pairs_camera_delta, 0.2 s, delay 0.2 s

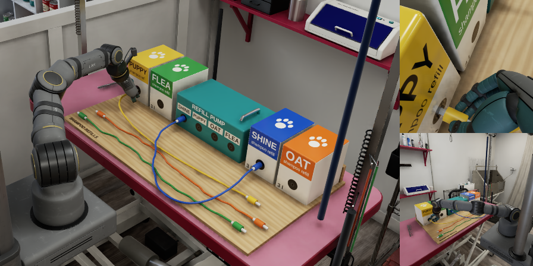R -239 -146 1986, -6 10 99, 47 88 -6, 12, tips 13 26 104, 18 49 104, 3 50 106. Base. Camera 1889, 7 -83 -55

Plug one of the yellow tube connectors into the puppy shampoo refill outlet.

position x=+3 y=-1 z=+3 rotation rx=+0.1 ry=+0.1 rz=+0.0 grip=-12 thumb thumb_x=+4 thumb_y=+17 thumb_z=-6 index index_x=-1 index_y=-9 index_z=-3 middle middle_x=+1 middle_y=-8 middle_z=-3 | base forward=+0 left=+0 turn_left=+0.0
